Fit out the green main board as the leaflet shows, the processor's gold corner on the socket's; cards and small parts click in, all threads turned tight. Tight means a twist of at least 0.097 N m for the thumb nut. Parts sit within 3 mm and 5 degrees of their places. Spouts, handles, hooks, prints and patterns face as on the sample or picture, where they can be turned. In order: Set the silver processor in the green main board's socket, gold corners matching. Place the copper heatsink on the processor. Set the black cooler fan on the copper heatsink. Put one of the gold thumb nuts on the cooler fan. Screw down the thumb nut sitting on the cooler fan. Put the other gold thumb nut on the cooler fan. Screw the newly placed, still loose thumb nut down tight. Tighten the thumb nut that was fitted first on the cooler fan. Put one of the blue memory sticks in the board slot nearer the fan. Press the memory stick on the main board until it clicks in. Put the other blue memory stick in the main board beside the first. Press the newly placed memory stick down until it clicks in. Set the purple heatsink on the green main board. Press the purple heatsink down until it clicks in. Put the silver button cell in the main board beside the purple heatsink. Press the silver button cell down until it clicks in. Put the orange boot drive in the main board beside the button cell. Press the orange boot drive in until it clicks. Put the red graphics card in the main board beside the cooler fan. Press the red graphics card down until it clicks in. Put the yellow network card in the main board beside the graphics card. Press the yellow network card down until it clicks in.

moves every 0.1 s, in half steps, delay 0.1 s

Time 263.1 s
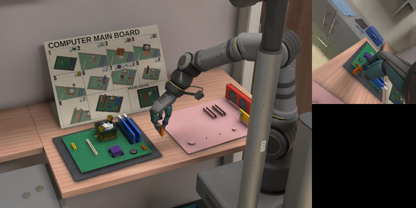C532 R502726570500600500411500455000t513532604i514548605m505537554e579643542

R453528483
R482524494
hold
hold
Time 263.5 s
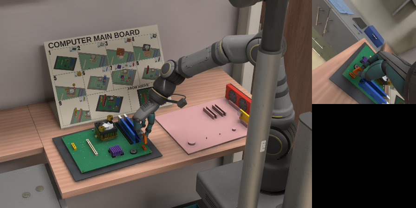C532 R491730565500600500411500455000t513532604i514548605m505537554e572645545

hold
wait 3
R502498504
hold
hold
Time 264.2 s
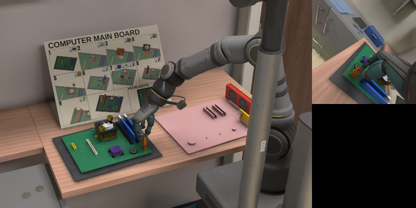C532 R491730566500600500410500455000t513532604i514548605m505537554e572645545

R503500502
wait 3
R502500501499502502500
R503502502499506504500
R505504504499508509500
